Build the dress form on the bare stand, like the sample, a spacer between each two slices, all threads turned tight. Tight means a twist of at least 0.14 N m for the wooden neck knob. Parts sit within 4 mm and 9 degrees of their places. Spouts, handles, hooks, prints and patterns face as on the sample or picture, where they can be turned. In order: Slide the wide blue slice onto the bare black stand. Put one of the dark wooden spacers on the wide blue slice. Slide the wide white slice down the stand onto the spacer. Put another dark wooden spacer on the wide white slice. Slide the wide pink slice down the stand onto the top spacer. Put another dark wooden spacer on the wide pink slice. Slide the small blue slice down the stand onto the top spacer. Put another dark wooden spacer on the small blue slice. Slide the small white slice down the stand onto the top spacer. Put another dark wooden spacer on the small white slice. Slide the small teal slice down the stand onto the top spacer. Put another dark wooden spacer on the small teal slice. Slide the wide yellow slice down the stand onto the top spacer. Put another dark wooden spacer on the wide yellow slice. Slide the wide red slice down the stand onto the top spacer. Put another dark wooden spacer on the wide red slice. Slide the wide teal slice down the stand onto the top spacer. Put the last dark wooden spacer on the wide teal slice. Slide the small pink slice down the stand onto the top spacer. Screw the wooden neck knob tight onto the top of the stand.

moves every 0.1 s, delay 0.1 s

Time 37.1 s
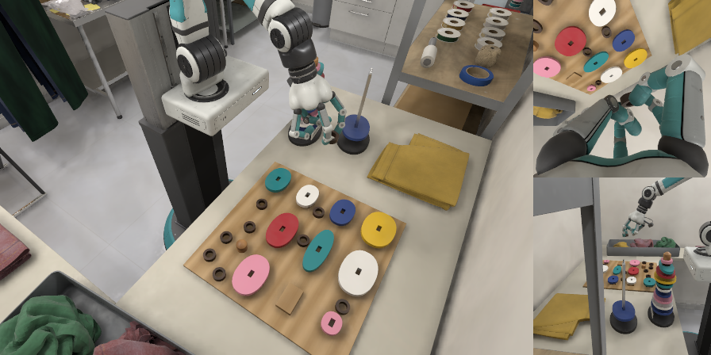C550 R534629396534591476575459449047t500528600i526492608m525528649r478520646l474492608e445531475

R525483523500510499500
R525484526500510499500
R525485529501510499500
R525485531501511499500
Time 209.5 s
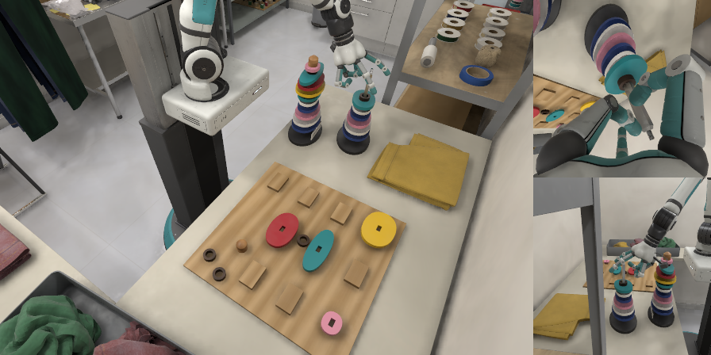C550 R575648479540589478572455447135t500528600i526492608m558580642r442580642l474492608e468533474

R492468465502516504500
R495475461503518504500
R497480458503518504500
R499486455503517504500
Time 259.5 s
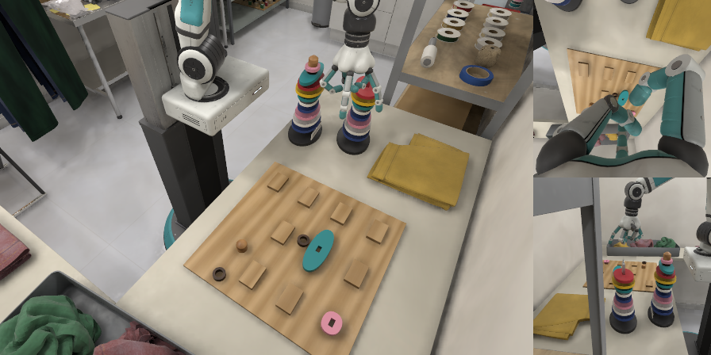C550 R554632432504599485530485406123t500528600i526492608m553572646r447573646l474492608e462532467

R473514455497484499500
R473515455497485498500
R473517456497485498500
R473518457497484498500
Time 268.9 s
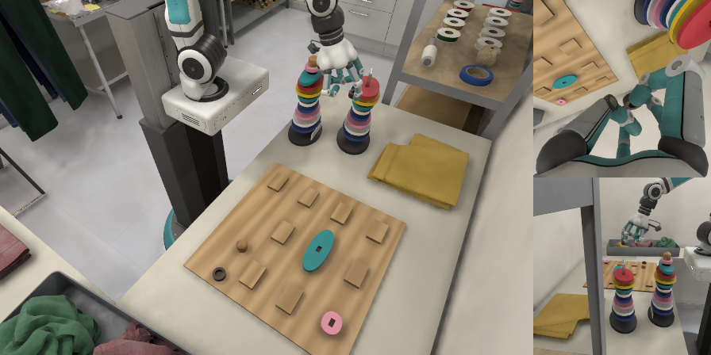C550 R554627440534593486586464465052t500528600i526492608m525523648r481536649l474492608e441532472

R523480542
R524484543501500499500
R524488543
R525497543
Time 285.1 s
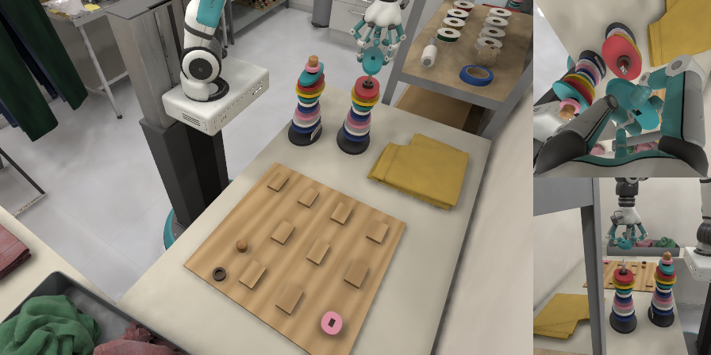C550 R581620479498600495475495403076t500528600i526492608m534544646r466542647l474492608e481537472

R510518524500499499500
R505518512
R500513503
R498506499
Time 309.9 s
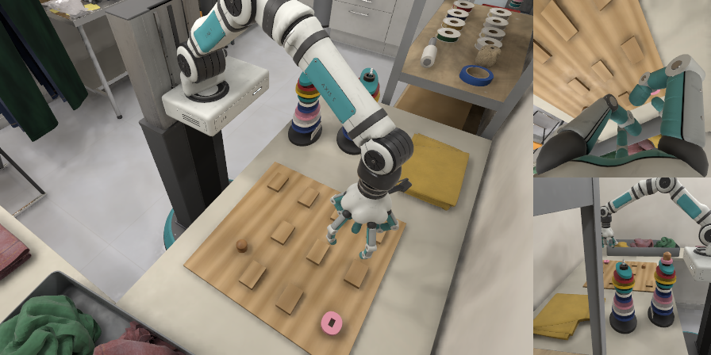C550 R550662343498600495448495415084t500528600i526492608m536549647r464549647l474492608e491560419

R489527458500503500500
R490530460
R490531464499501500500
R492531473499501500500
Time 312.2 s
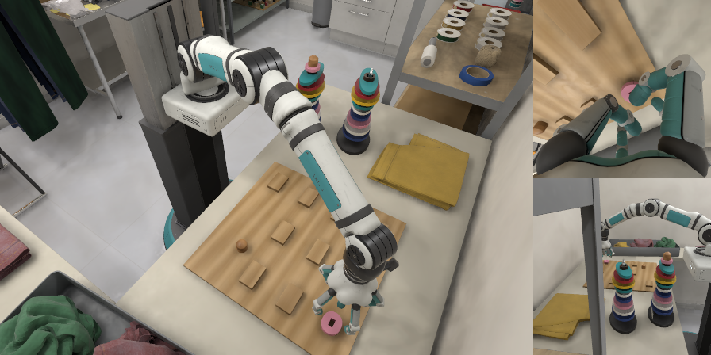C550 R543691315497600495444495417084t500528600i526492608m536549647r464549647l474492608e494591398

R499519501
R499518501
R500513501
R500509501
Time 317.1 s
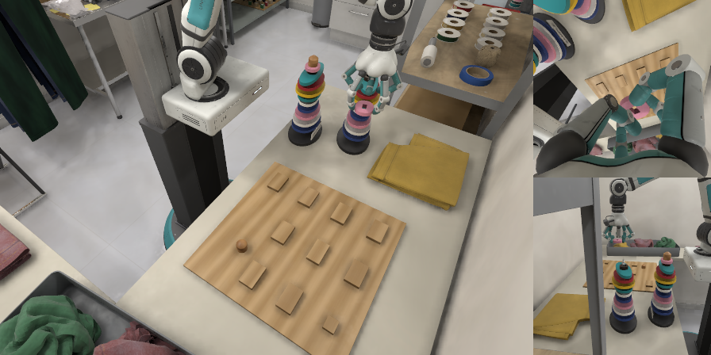C550 R568628432498600495466494406065t500528600i526492608m529537647r470537647l474492608e475535461

R512483549501496500500
R513485549501497500500
R513487549501497500500
R514489549501497499500
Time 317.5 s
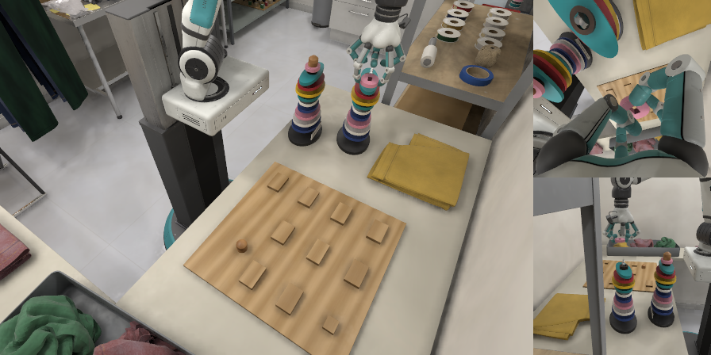C550 R574621454498600495471495404066t500528600i526492608m529537647r470537647l474492608e476535466

R514491549501497499500
R515497550
R515503548500499500500
R513512538
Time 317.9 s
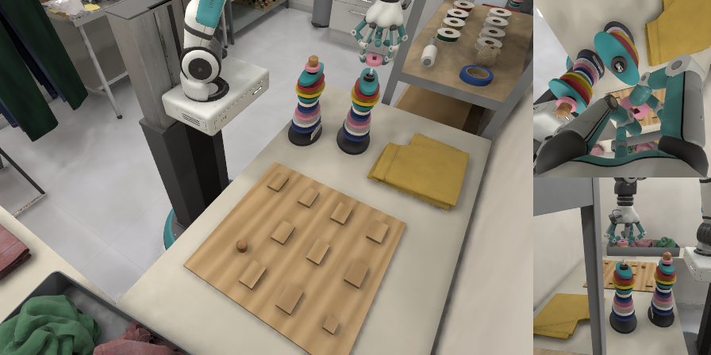C550 R581619476499600495475495403066t500528600i526492608m529537647r470537647l474492608e481537471

R509519526
R504519513
R501514503
R499507500
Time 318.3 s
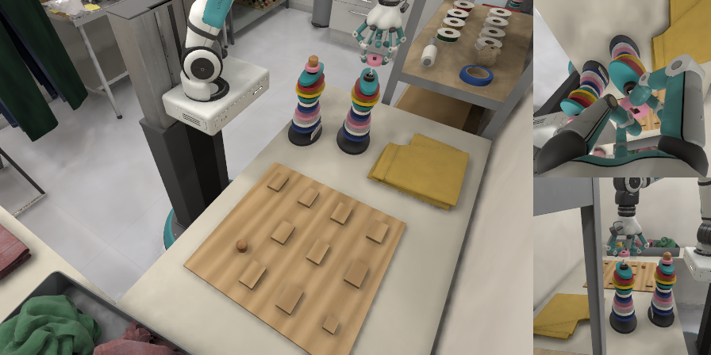C550 R585627486498600495475495403066t500528600i526492608m529537647r470537647l474492608e488540475

hold
hold
hold
hold
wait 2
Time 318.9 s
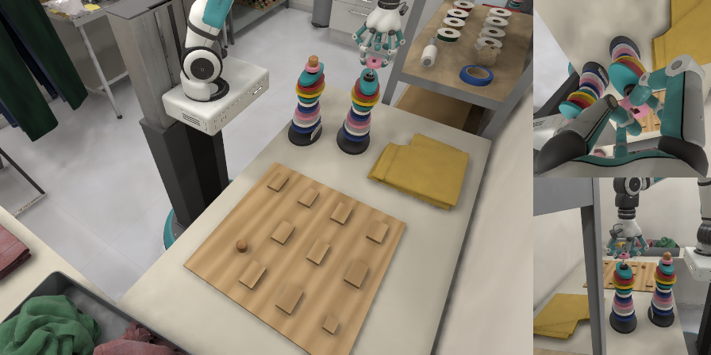C550 R585628486499600495475495403066t500528600i526492608m529537647r470537647l474492608e488540475

hold
R498499499
R497499498
hold
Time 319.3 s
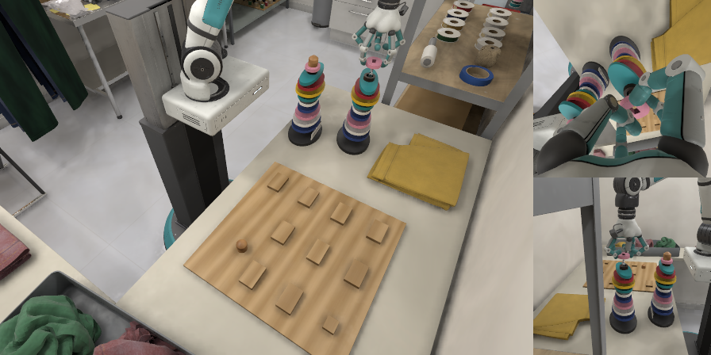C550 R585628486499600495475495403066t500528600i526492608m529537647r470537647l474492608e488540475

hold
hold
R499500499499499500500
R498500499499498500500
R497501499498497500500
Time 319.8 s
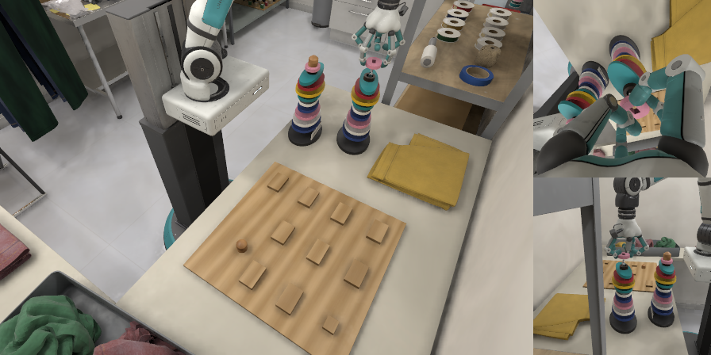C550 R585628486499600495476495403066t500528600i526492608m529537647r470537647l474492608e488540475

R497502499498497500500
R498504500499498500500
R498507500
R498508499
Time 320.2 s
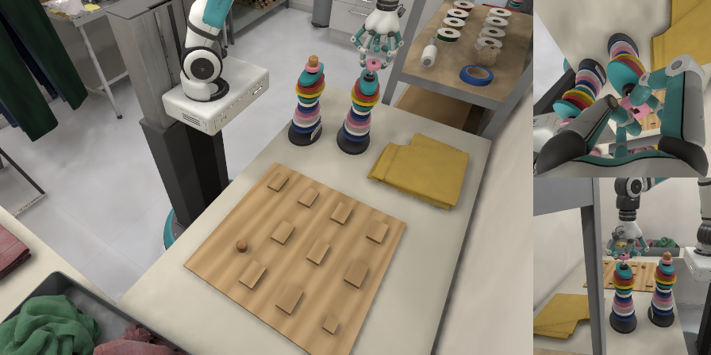C550 R585630485499600492479492402066t500528600i526492608m529537647r470537647l474492608e488540475

R498509499
R498509500
R499508500500499500500
R499508500
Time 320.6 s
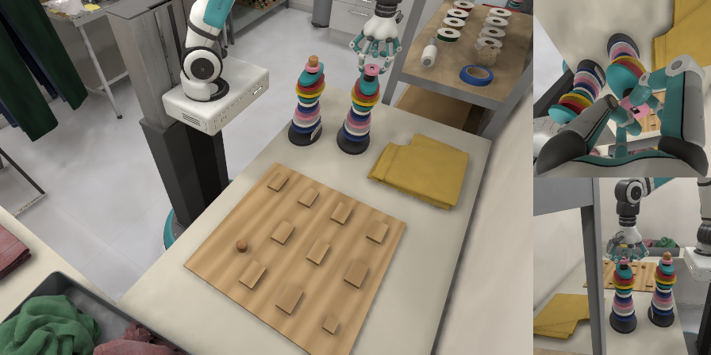C550 R585634485499600492480492402066t500528600i526492608m529537647r470537647l474492608e489540475

R498507499
R498504499
hold
hold
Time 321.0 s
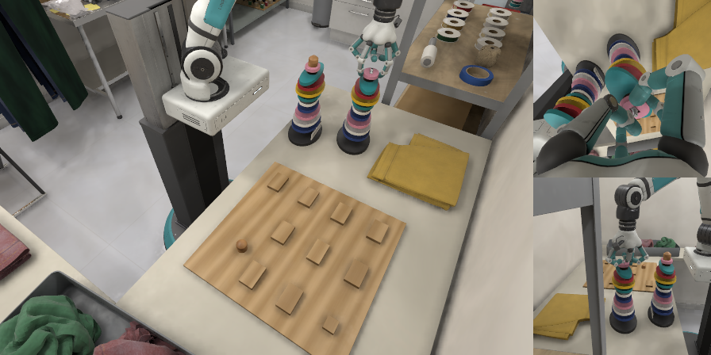C550 R585637485499600492481492402066t500528600i526492608m529537647r470537647l474492608e490541476

hold
Rm510513501r490513500
Rm510514501r490514501
Rm510514501r490514500
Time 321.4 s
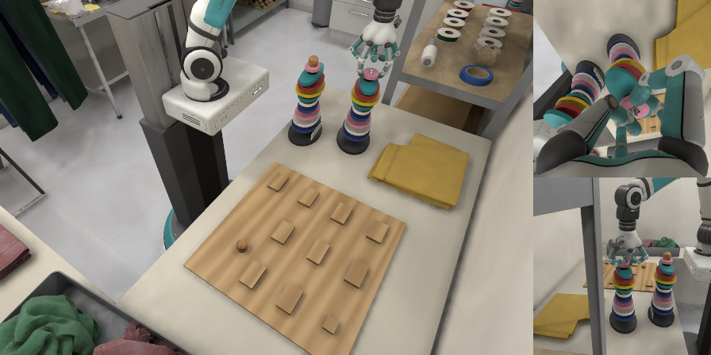C550 R585638485498600492480492402067t500528600i526492608m529538647r470538647l474492608e490541476

Rm508511498r492511499
Rm502504499r499504499
Rm499500499r502501499
Rr503498500
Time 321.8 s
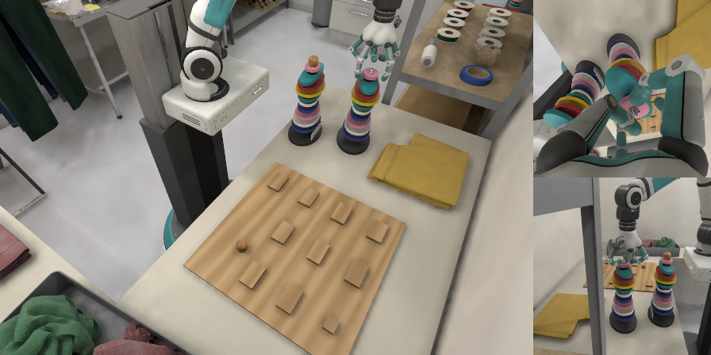C550 R585638485498600492480492402092t500528600i526492608m540553647r459553647l474492608e490541476

Rm498498500r502498500
hold
hold
R499493500
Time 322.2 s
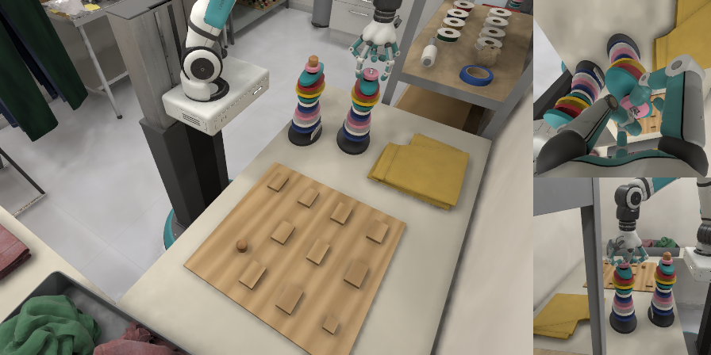C550 R585638485498600492480492402088t500528600i526492608m538551647r462551647l474492608e490541476

R499487500
R498481500
R498479500
R499482500
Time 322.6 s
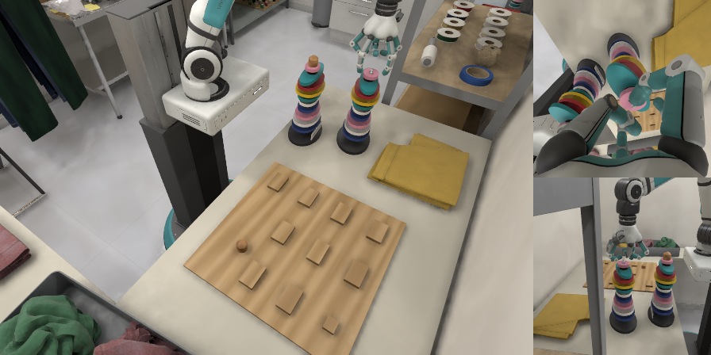C550 R585632485499600492480492402088t500528600i526492608m538551647r462551647l474492608e489540475

R499488500
R499493499
hold
hold
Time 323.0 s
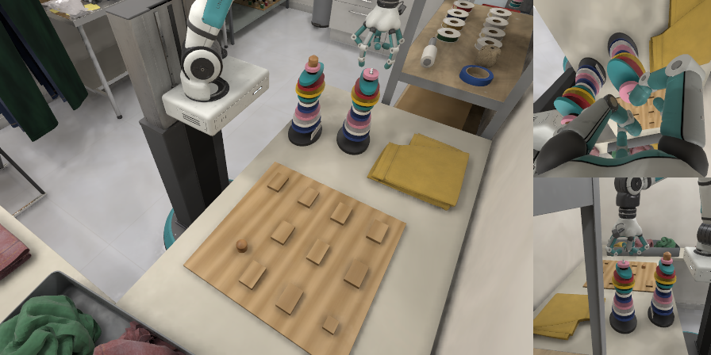C550 R585627485499600492481492402088t500528600i526492608m538551647r462551647l474492608e488540475

hold
Rt500497507i501500504m500501500r500501500l499500504
Rt500478531i509497521m504506501r496506501l491497521
R498499500t500434551i532490537m510514501r490514501l468490537
Rt500404543i547484534m513519500r487519500l452485534
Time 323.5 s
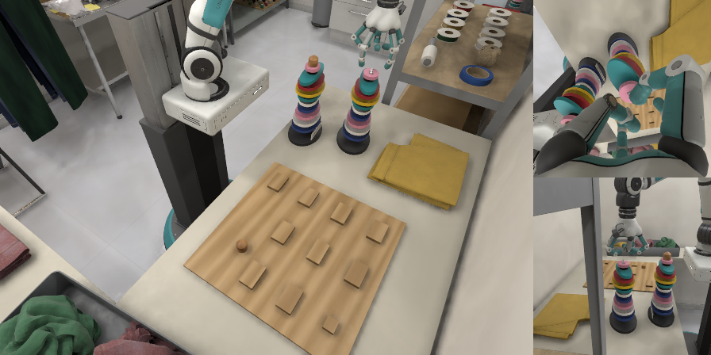C550 R585627485498600492480492402087t500524609i527492614m538553647r462552647l473491614e488540475

Rt500406518i551483518m511516498r489516498l449484518
hold
Rt500470493m503504499r497504499l484494499
hold
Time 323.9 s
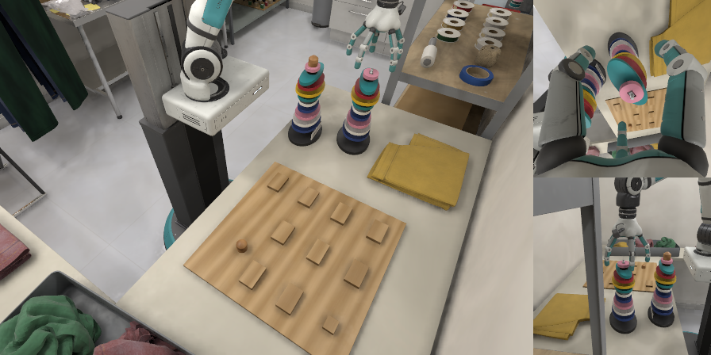C550 R585627485498600492480492402153t500421650i580474648m552571647r449571647l420474648e488540475

hold
hold
R494496494t500508500i496501500m498496500r502496500l503501500
R489492487t500512500i493502500m496493500r505493500l506502500
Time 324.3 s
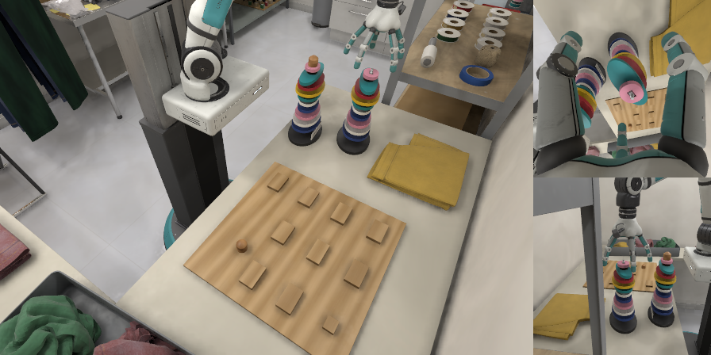C550 R585627485498600492480492402158t500410647i585473647m553573646r447573646l415472647e488540475

R481488478500498500500t500512500i490503500m494491500r506491500l509503500
R474488470500494500500t500509500i490503500m494492500r506492500l510503500
R470489464500490500500t500506500i490503500m493492500r506492500l510503499
R468492461500487500500t500505500i490503500m493491500r506491500l509503499
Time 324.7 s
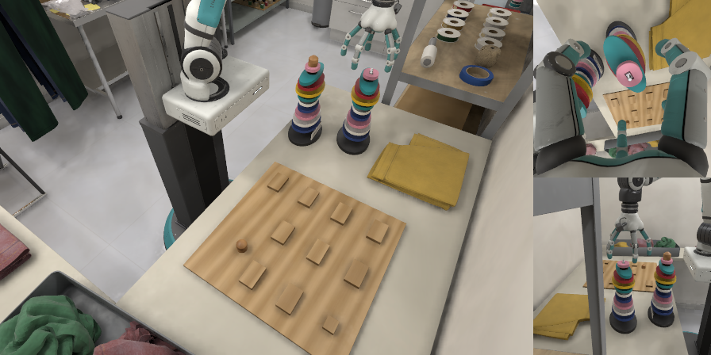C550 R577624476499600492485492401141t500423647i575476647m547564647r453564647l424475647e479536472

R470495463500484500500t500504500i489504500m493491500r507491500l509503500
R472497465500482501500t500505500i489504500m493491500r507491500l510503500
R473499466500482501500t500506500i489504500m493491500r507491500l511504500
R473500466500483500500t500507500i489503500m493490500r507491500l511504500
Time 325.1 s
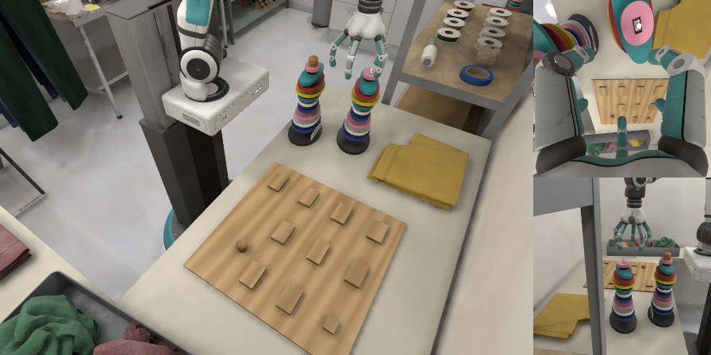C550 R564621460501600493509493401119t500430647i563480647m539554647r461554647l435479647e466532469

R472501467500482500500t500508500i489503500m493490500r507490500l510504500
R472502467501482501500t500508500i489503500m493490500r507490500l510504500
R473504467501482501500t500508500i489504500m493490500r507490500l511504500
R473505467500482500500t500508500i489504500m493490500r507490500l512504500
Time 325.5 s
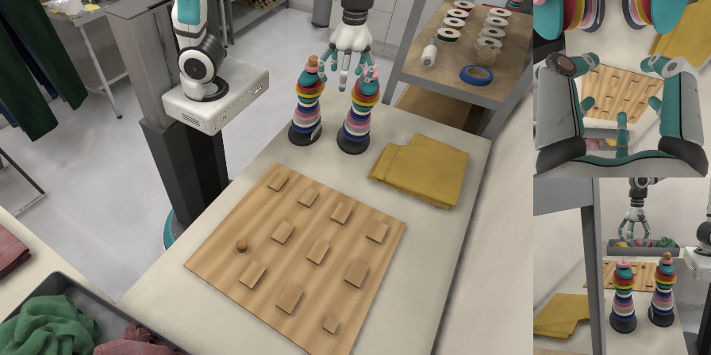C550 R553622445502600495535494407095t500439647i550483647m531543647r469543647l447483647e455531468

R473507468500482500500t500509500i488504500m493490500r507490500l512503500
R473508468500482501500t500510500i488504500m493490500r507490500l512503500
R473510468500482501500t500511500i490503500m496494500r506491500l511503500
R473511468500482501500t500511500i495502500m497495500r503496500l505502500
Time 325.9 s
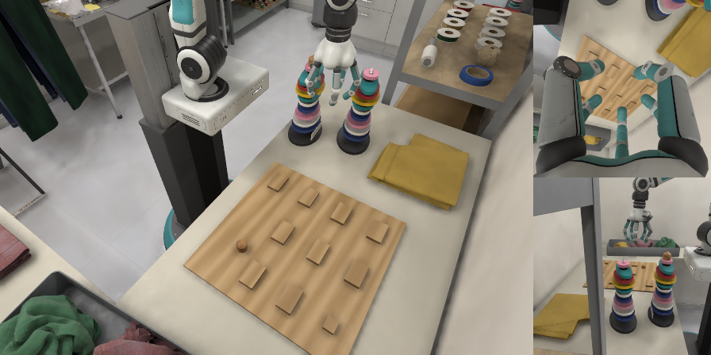C550 R541625431503600496560495420070t500449647i537488647m523532647r477532647l461487647e449531470

R473512469499482501500t500512500i496501500m498497500r503497500l505502500
R473513469499482500500t500512500l504501500
R474514469500482500500t500504499i493502498m496494498r505494498l508503498
R474514470500482501500t500511496i483505493m489485493r510485493l518506493
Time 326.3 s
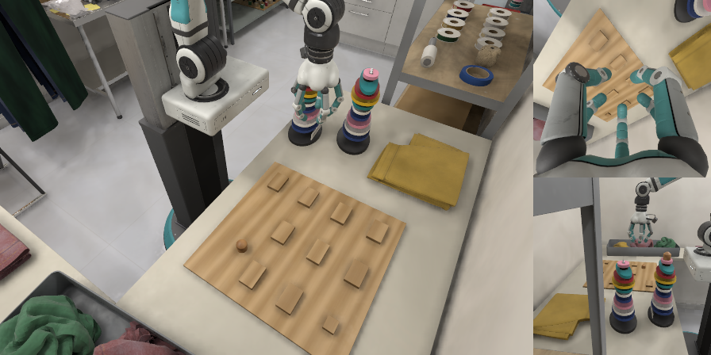C550 R529631417504600497579495439053t500463647i531490647m520527647r481527647l468489647e448531471

R474515470500482501500t500502500i501500500m499500500r499500500l500501500
R474516470500482501500m502504502l496499502
R475516470499482501500l491497503
R475516470499482501500
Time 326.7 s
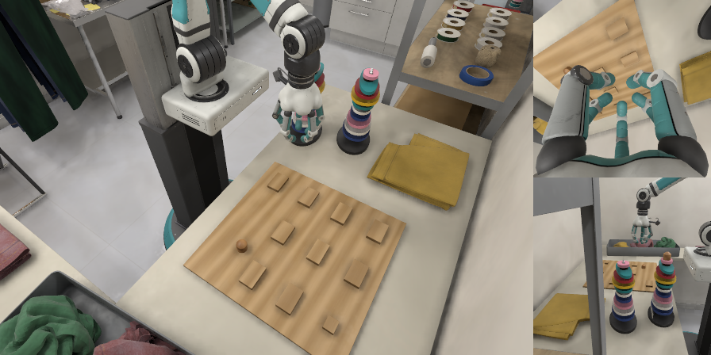C550 R518638404504600499593496463041t500469646i526492645m516522645r484522645l474492645e451531469

R475517471499482501500
R475518471500482501500r500501500
R475519471500482501500
R475519472499482501500
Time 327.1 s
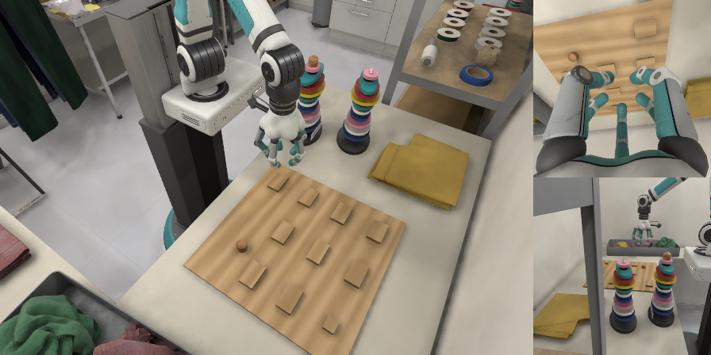C550 R507646391503600500599497490048t500467647i530490647m518526647r481526647l470490646e455532462

R476520473499483501500
R477521473499483501500
R477522473499482501500
R477524474499482501500
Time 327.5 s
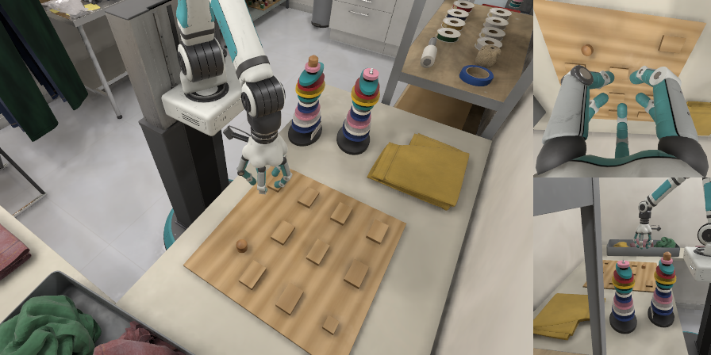C550 R496655379502600501598498517048t500467647i531490647m518526647r481526646l470490646e459533452

R477527475499482501500
R478529475499482500500
R479533476499484500500
R481537478499487501500
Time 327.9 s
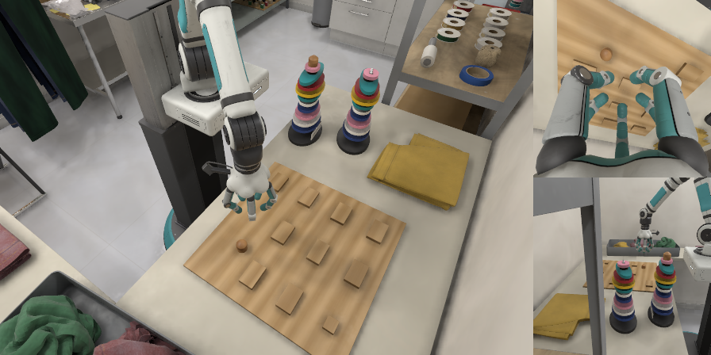C550 R486667367501600501590499544048t500467647i531490647m518526647r481526646l470490646e461537439

R485537484499491501500
R491532490499495500500
R495523496
R498515500
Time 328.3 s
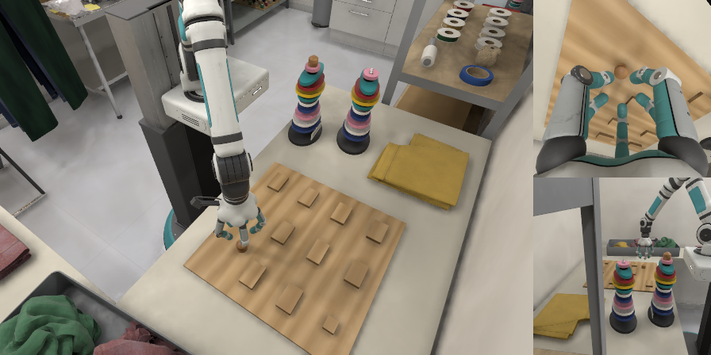C550 R480684359500600500582500557048t500467647i531490647m518526647r481526646l470490646e462544424

R499507501
hold
R499499501500500500500
hold
hold
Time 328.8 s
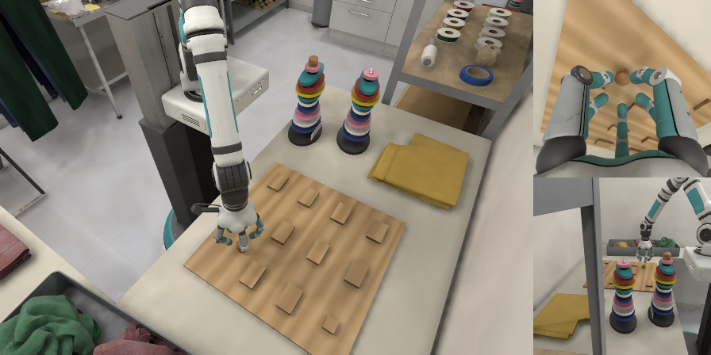C550 R479688359500600500582500557048t500467647i531490647m518526647r481526646l470490646e463546421

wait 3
R500499501
R501499501
hold
R500500501
hold
hold
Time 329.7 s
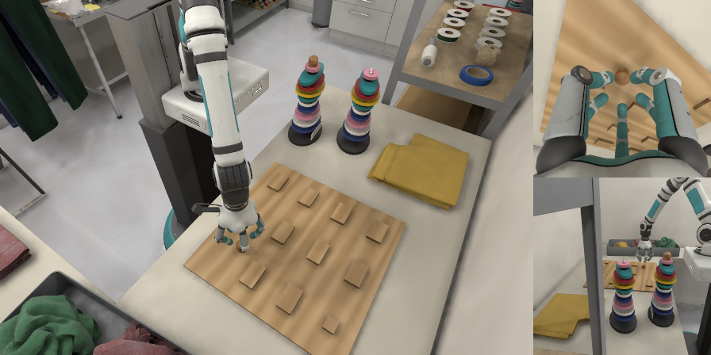C550 R480688359500600500582500557048t500467647i531490647m518526647r481526646l470490646e463546421

R499504501
R499511501
R499517501
R500519500
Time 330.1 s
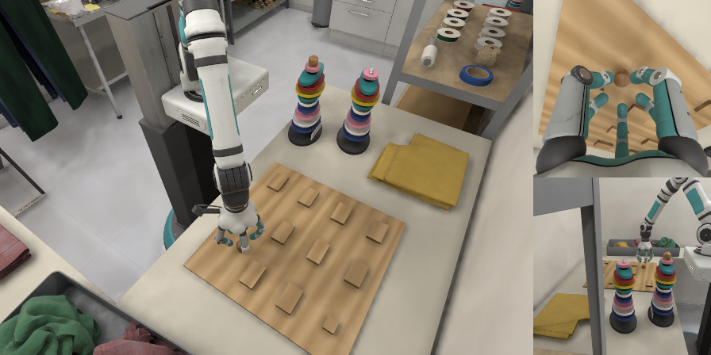C550 R480691359500600500582500557048t500467647i531490647m518526647r481526646l470490646e463548420

R500517500
R499513501
R499509501
R499507501
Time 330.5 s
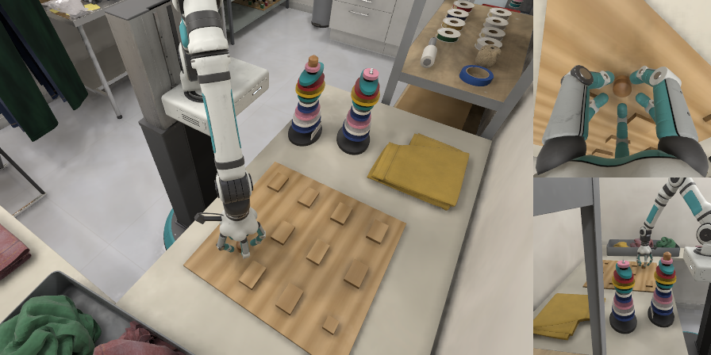C550 R480698359500600500582500557048t500467647i531490647m518526647r481526646l470490646e465552415

R500504501
hold
hold
R499499501
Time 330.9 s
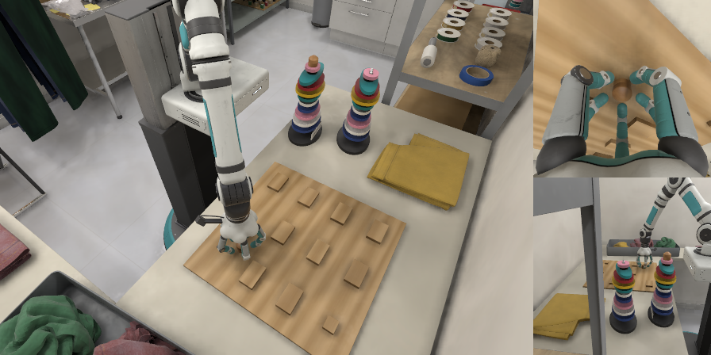C550 R480701359500600500582500557048t500467647i531490647m518526647r481526646l470490646e465553413

Rt500503500i498500500m499498500r501499500l501500500
Rt500506500i495501500m497495500r503496500l504501500
hold
Rt500506500i495502500m497495500r503496500l504501500
Rt500506500i495502500m496495500r503496500l504501500
Rt500506500i495502500m496495500r503496500l504501500
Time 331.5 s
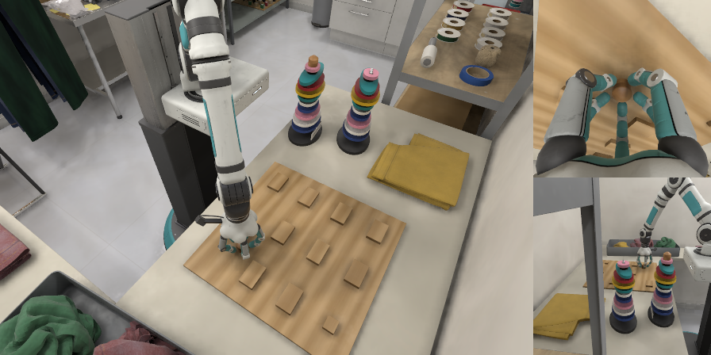C550 R480701359500600500582500557038t500473647i526491647m516521647r484523647l473491646e465553413

Rt500506499i495502500m496495499r503496500l504502500
Rt500506499i495502500m496495499r503496500l504502500
Rt500501499i495502500m499499499r503496500l504502500
Ri495502499m500499499r500500499l505501500
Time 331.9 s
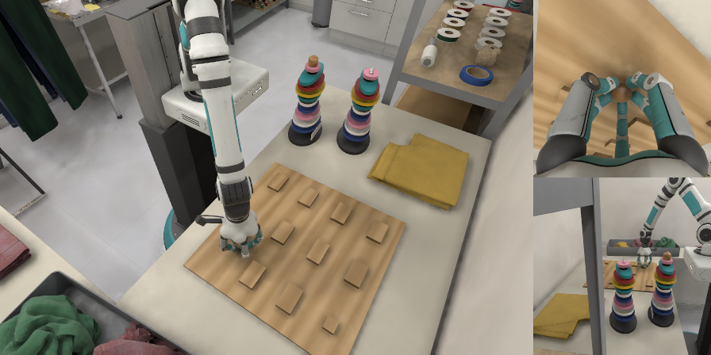C550 R480700359500600500582500557028t500479647i521493647m513518647r486519647l477493646e465553413

Rt500505498i494502497m496493497r504494497l505501498
Rt500514493i484505490m489484490r511485490l515505491
Rt500521488i474508482m483476482r517477483l525508483
Rt500522487i472509480m481474479r518475480l528509481
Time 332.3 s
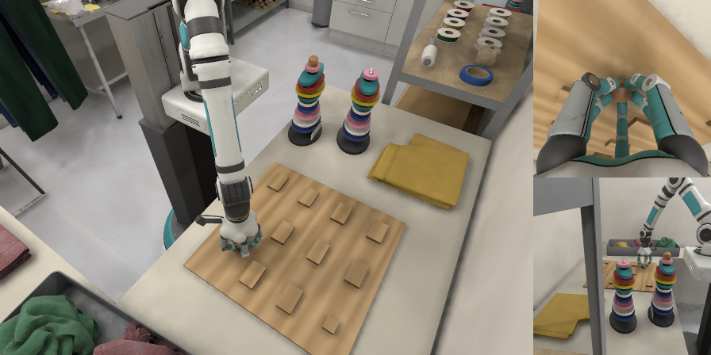C550 R480700359500600500582500557026t500480647i519494646m512517647r487518647l479493646e465553413

Ri473509481l527509482
Rm482476480
Rr517475481
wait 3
R499493501
R499487501
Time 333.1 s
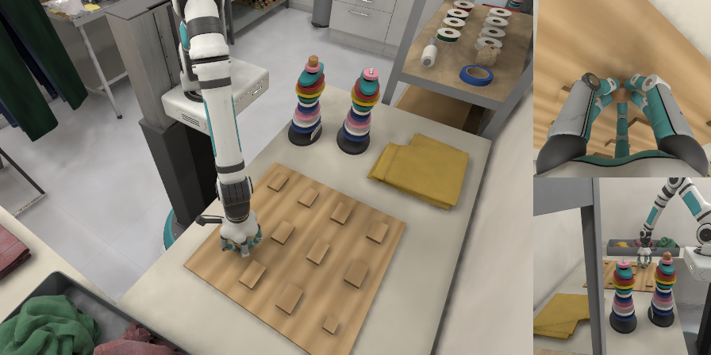C550 R480701359500600500582500557024t500481646i518494646m512516646r488518646l480494646e465553413

R500481501
R500476502500499500500
R502465504500497500500
R504457507500495500500
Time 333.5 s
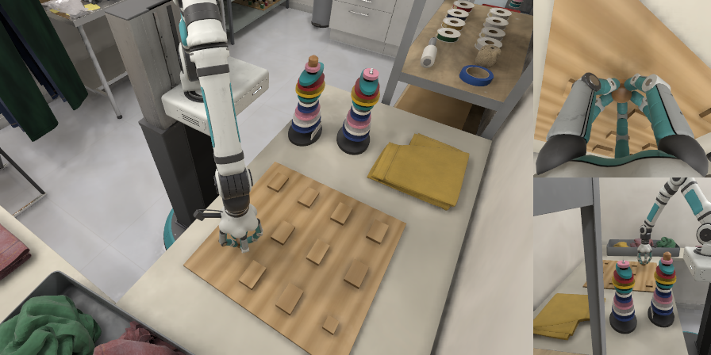C550 R480693359500600500582500557024t500481646i518494646m512516646r488518646l480494646e464549418

R507453512500491500500
R511452516500487500500
R513455519501485500500i473508482m481476481
R514460522501483500500
